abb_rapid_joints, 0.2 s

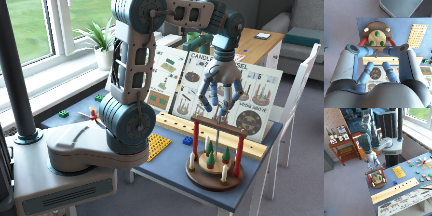R joints 36 -48 2 110 0 68 -68, 514 -30 269, 1 0 -100, 18 98 0, 43, tips 0 -31 157, 32 0 157, 0 31 157, -31 0 158. Torso joints 581. Base. Camera 13 -764 757, 33 80 -50, 92 -38 0
MoveAbsJ [35.7,-47.8,2.0,109.8,0.3,67.8,-67.9], vmax, fine, tool0;
g_MoveTo 43.3;
Set_thumb [0.0,-31.0,157.1];
Set_index [31.9,0.0,157.3];
Set_middle [0.0,31.3,157.5];
Set_ring [-31.5,0.0,157.7];
Set_torso [581.3];
Set_base [0.0,0.0,0.0];

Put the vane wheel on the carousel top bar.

MoveAbsJ [35.4,-53.6,-0.5,111.4,0.3,69.1,-62.0], vmax, fine, tool0;
g_MoveTo 36.5;
Set_thumb [0.0,-26.7,157.5];
Set_index [27.4,0.0,157.3];
Set_middle [0.0,26.3,157.5];
Set_ring [-26.0,0.0,157.6];
Set_torso [580.3];
Set_base [0.2,0.0,0.0];
